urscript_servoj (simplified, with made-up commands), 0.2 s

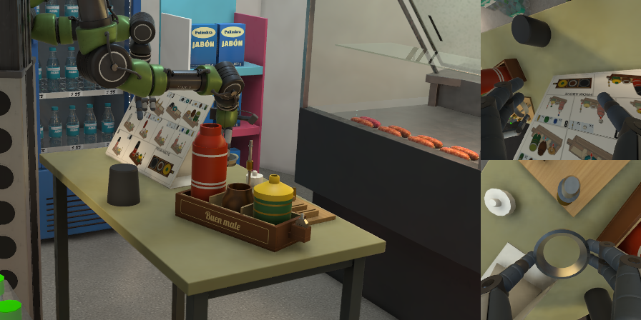R joints -27 3 83 34 -63 121, 447 31 115, -2 1 -100, -23 -97 0, 66, tips 0 -41 145, 12 41 147, -12 42 147. L joints 1 -38 132 -15 -96 -80, 230 193 204, 10 -42 -90, -19 88 -43, 104, tips 0 61 145, 12 -60 147, -12 -60 147. Torso joints 827. Base. Camera 212 -1893 666, 14 95 -28, 99 -13 5
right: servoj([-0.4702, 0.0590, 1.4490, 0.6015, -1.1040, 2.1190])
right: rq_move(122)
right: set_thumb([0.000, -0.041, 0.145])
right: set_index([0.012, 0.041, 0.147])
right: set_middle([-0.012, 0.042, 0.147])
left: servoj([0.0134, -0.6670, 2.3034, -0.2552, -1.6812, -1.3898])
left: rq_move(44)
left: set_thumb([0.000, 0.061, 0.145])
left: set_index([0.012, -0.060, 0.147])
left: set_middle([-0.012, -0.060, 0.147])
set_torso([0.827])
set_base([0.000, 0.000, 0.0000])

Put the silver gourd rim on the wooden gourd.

right: servoj([-0.3158, 0.0504, 1.5417, 0.6492, -1.3174, 1.9731])
right: rq_move(151)
right: set_thumb([0.000, -0.028, 0.143])
right: set_index([0.012, 0.029, 0.146])
right: set_middle([-0.012, 0.030, 0.146])
left: servoj([0.0124, -0.6669, 2.3034, -0.2559, -1.6816, -1.3888])
left: set_thumb([0.000, 0.062, 0.145])
left: set_middle([-0.012, -0.061, 0.147])
set_base([0.000, 0.000, -0.0001])
